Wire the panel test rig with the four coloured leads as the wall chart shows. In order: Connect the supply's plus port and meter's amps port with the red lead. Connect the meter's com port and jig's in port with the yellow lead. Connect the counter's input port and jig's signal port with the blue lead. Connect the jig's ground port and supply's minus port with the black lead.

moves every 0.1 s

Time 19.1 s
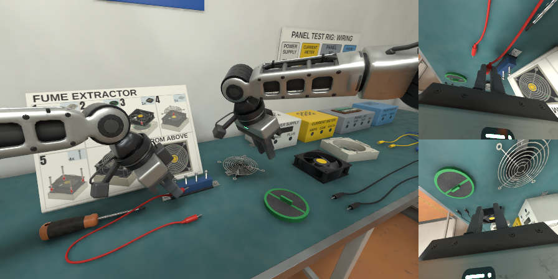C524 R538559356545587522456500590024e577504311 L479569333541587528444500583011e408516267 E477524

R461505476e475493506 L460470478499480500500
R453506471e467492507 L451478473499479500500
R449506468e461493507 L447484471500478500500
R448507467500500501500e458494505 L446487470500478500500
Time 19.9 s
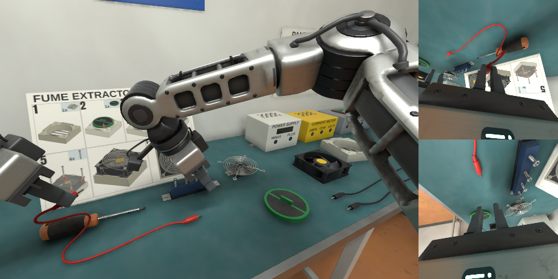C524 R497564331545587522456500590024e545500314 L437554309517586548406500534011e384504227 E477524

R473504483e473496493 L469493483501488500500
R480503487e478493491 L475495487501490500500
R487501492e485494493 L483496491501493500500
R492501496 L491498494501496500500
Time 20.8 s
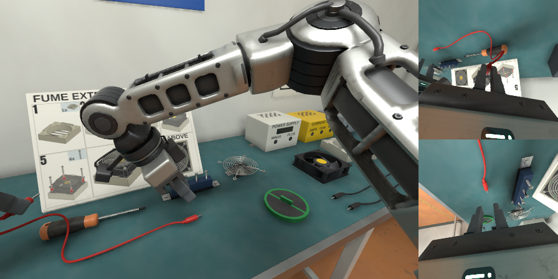C524 R489565326544587522456500590024e533497311 L426552303511585551402500521011e380507215 E477524

R501511501499500502500
R501519501498500504500
R501525500497500506500
R500527500497500506500
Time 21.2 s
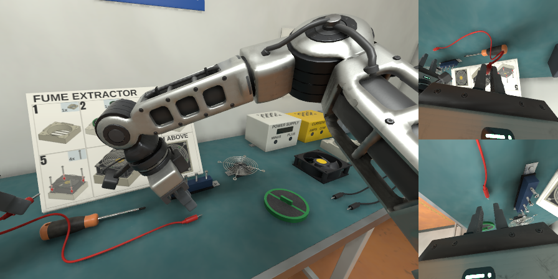C524 R489573326539590519456500590024e536501314 L426552303511585551402500521011e380507215 E477524

R499524500498500505500
R499519500499500503500
R500515500
R500511500
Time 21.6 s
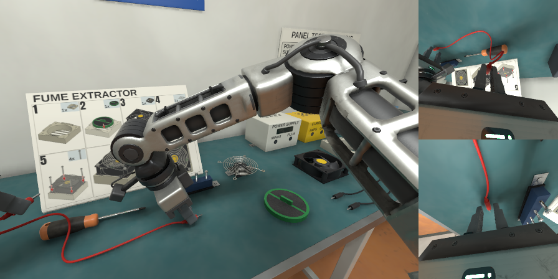C524 R489582326535592517456500590024e537505317 L426552303511585551402500521011e380507215 E477524

R500507500
hold
hold
R500500500500500500476
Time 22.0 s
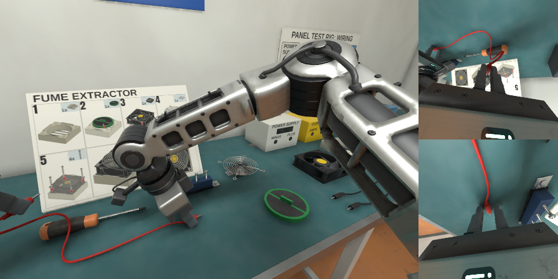C524 R489584326535592517456500590024e537506317 L426552303511585551402500521011e380507215 E477524

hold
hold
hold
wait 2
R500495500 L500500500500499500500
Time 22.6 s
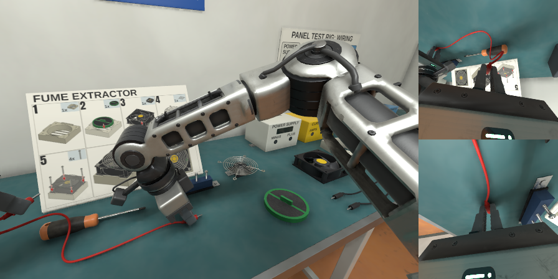C524 R489584326535592517456500590011e537506317 L426552303511585551402500520011e380507215 E477524

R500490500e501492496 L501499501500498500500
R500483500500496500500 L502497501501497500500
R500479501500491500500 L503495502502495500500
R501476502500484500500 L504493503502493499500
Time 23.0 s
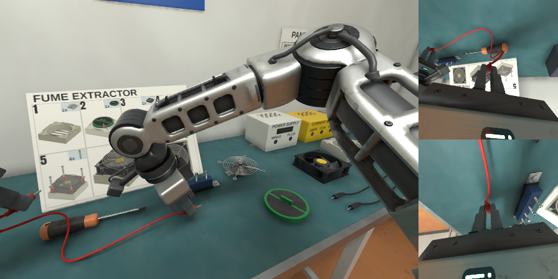C524 R489576326533592521448500585012e539502315 L427551304507584553401500514011e381506216 E477524

R502475503500477500500 L505492504502492500500
R503473504500473500500 L506491504503490500500
R503473505500472499500 L507490504504488500500
R504473505500472499500e524490494 L508488505504486500500
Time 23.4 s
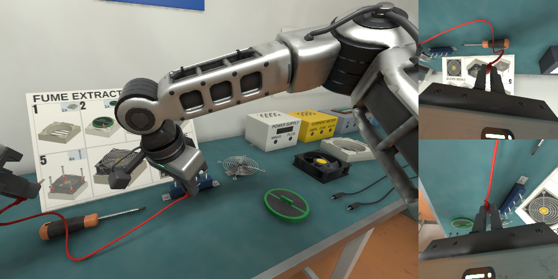C524 R490564328522592532418500557010e547498313 L430546306498581558400500497011e384501218 E477524

R505473505500471500500e528492494 L509487506504485500500
R506473505501471500500e529495495 L510486506505485501500
R507474506503472499500e528497494 L509486505505484501500
R507475506506472498500e529498493 L508487505504485501500
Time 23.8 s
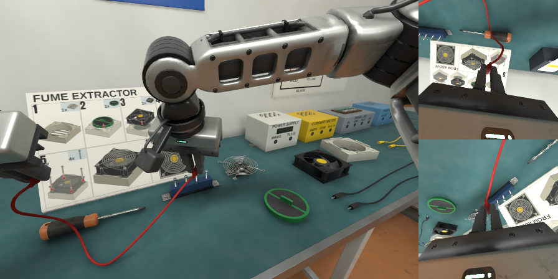C524 R493553330508591540402500522010e560495311 L434541308485578561403499477011e391492223 E477524

R507475506508472499500e530500493 L507488505504487501500
R508475506508473500500 L507489504504488501500
R508476506508474501500 L506491503503490501500
R507478506508476501500 L505492503502492501500
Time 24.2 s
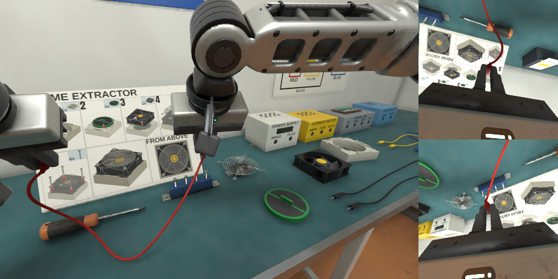C524 R496541333486584552403499475010e574497308 L437536310471574561409500458011e399485228 E477524

R506481505507478501500 L504493502502492501500
R505485504505482502500 L503495501502494501500
R504488503503487502500 L503496501501496501500
R502492502502491501500 L501497501500497500500
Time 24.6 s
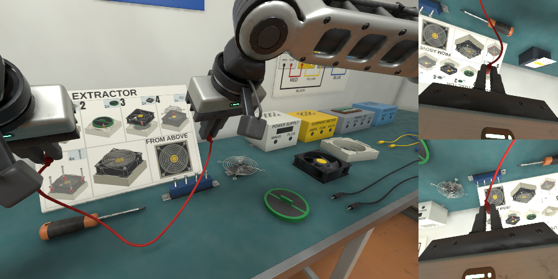C524 R498535335471580552412500452011e585502306 L439533310465572560413499450011e404482230 E477524

R501495501502494500500 L500499501500498500500
R501498500
L500500500
hold
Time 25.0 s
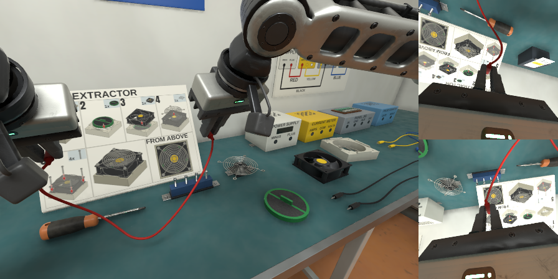C524 R499534335469580552414500449011e587503305 L438533311464572560414500449011e405481231 E477524

hold
hold
B499500497
B498500490
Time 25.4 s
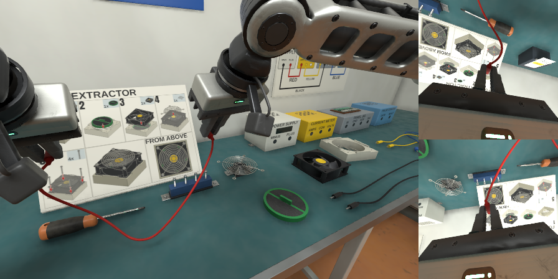C524 R499534335470580552414501449011e586503306 L438533311464572560414500449011e405481230 E477524

B497500482
B496500474
L501500500 B495500466
R501500500 B494500459
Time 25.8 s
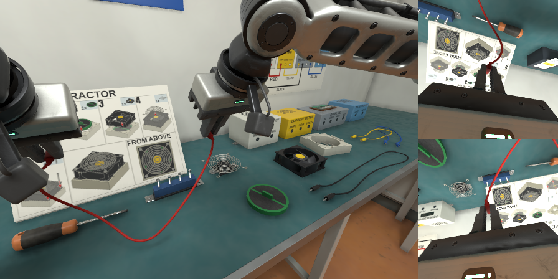C524 R499534335469580552414500449011e585503307 L439533311464572560414500449011e405481229 E477524

B492500453
B491501447
L501499500 B491501442
B490501436
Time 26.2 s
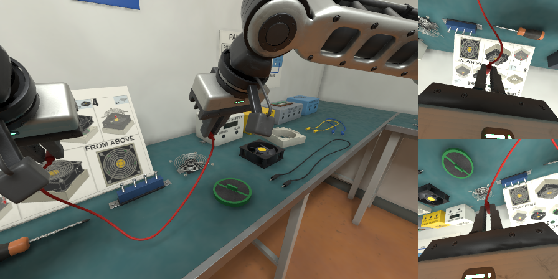C524 R499534335469580552414500449011e584503308 L439533311464572560414500449011e405481229 E477524

R501500500 B489500431
B488501428
B488501425
B487501422
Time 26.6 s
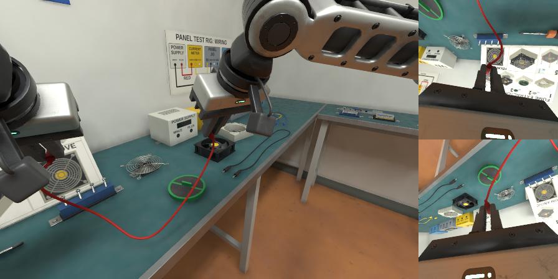C524 R499534335469580552414500449010e584504308 L439533311464572559414500449011e405481229 E477524

L500500501 B487501420
B487501419
L500500500 B487501418
B487501419
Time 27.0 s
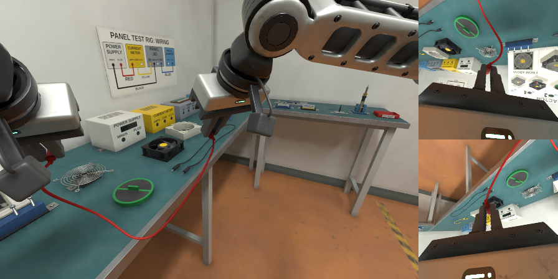C524 R499534335469580552414500449010e584504308 L439533311464572559414499449011e405481229 E477524

B487501421
B488501423
B488501425
B489501428
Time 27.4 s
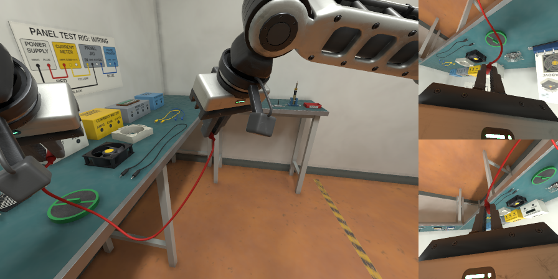C524 R499534335469580552414500449010e584504308 L439533311464572559414499449011e405481229 E477524

B489501432
B490500437
B491500443
B492500449
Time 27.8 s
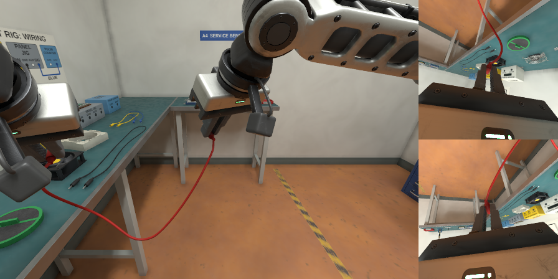C524 R499534335469580552414500449010e585504307 L439533311464572559414499449011e405481229 E477524

R499500500 L499500499 B493501455
L499500499 B494500462
B495500469
B496500476
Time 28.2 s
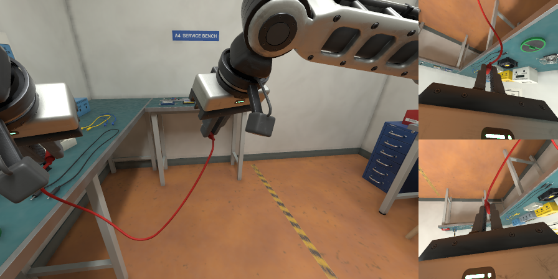C524 R499534335469580552414500449010e586503306 L439533311464572560414499449011e405481230 E477524

R499500500 B497500484
L499500500 B499500492
B502500498
B507500500
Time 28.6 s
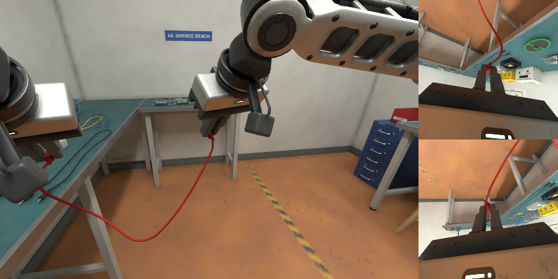C524 R499534335469580552414500449010e587503305 L439533311464572560414500449011e405481231 E477524

B515500500
B524500500
B533500500
B540500500
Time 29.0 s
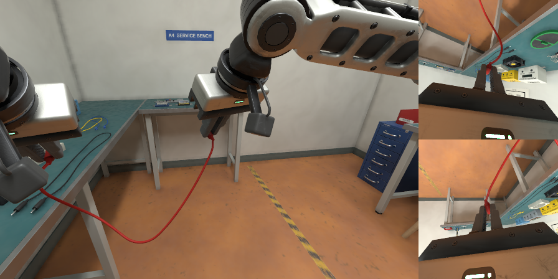C524 R499534335469580552414501449010e587503303 L439533311464572560414500449011e406481229 E477524

B546500499
B552500499
B557500500
B561500500
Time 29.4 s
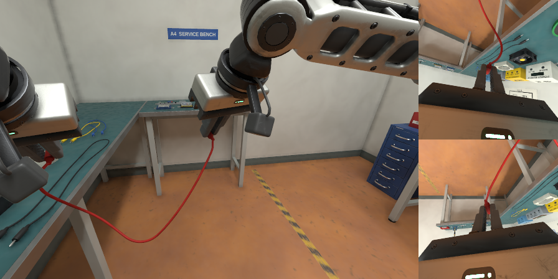C524 R499534335469580552414500449010e588503302 L439533311464572560414500449011e406481228 E477524

B564500500
B567500500
B568500500
B569500500
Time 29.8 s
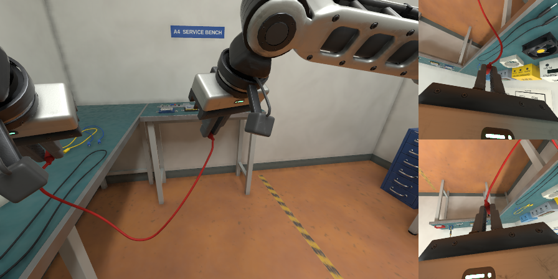C524 R499534335469580552414500449010e588503302 L439533311464572560414500449011e406481227 E477524

B568500500
B567500500
B564500500
B561500499
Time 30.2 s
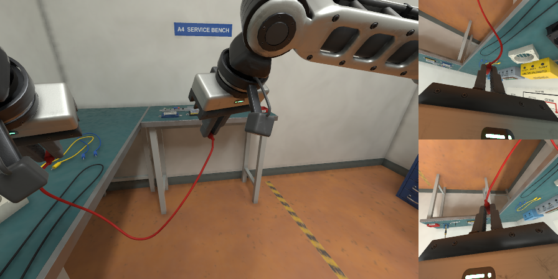C524 R499534335470580552414500449010e588503302 L439533311464572560414500449011e406481227 E477524

L500500499 B556500499
B551500500
B545500500
B538500500
